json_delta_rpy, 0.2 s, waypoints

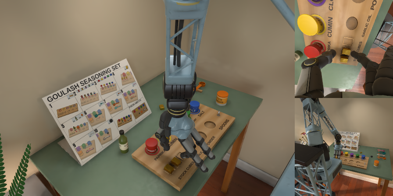R 488 101 80, -1 1 -100, -98 -20 1, 45, tips 0 -36 176, 30 124 158, 0 32 178, -30 122 159. Camera 166 518 686, 60 -55 -58, -70 -72 -5

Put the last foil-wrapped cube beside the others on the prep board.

{"arm": {"position": {"x": 30.0, "y": -23.6, "z": 15.9}, "rotation": {"roll": -0.5, "pitch": -0.1, "yaw": 15.0}, "grip": 0.27, "thumb": {"thumb_x": 0.0, "thumb_y": 2.5, "thumb_z": -0.6}, "index": {"index_x": 0.0, "index_y": 0.3, "index_z": -0.3}, "middle": {"middle_x": 0.0, "middle_y": -0.3, "middle_z": 0.0}, "ring": {"ring_x": 0.0, "ring_y": 3.0, "ring_z": -3.0}}}
